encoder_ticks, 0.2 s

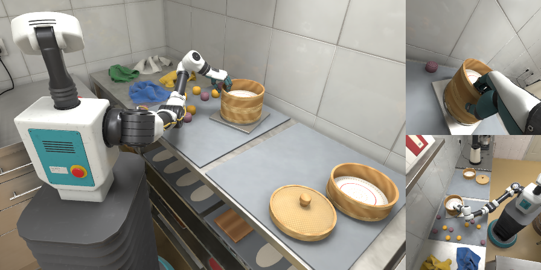R joints 61 7 55 -47 -96 66, 618 -435 153, 8 -26 -96, 8 -96 27, 23, tips 15 26 124, 20 67 126, 4 61 124, -12 62 121, -29 65 110. Torso joints 378. Base. Camera -638 -423 759, 81 6 -58, 8 -100 1
2740,2128,2678,1508,958,2804,23,15,26,124,20,67,126,4,61,124,-12,62,121,-29,65,110,378,0,0,2048

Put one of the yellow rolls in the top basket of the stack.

2740,2128,2678,1507,958,2804,24,15,26,124,21,67,125,4,66,125,-12,66,122,-27,69,109,378,0,0,2048
